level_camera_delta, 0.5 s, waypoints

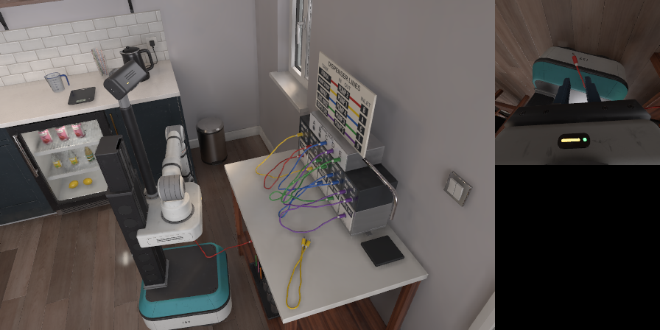R -496 1620 1551, -15 90 -40, 91 28 30, 28. Base. Camera 1997, -4 63 78, 100 6 0

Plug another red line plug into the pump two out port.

R476615450501478515500 B500500500
